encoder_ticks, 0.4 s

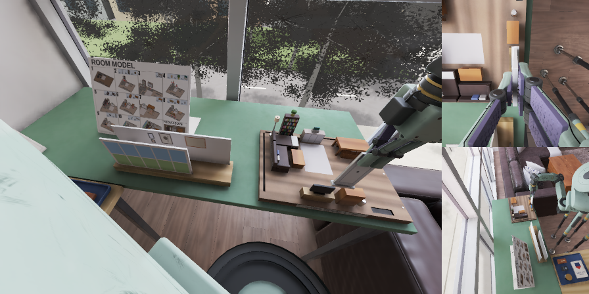R joints 77 109 -59 111 121 -109 -69, 587 -100 230, 0 1 -100, -91 -42 0, 5. Torso joints 566. Base. Head 34 48. Camera 221 44 514, 55 37 -74, 56 -83 0
2923,3292,1373,3316,3429,810,1260,5,566,0,0,2048,2435,2594

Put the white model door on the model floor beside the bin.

2971,3286,1282,3171,3331,821,1029,0,566,0,0,2048,2433,2594
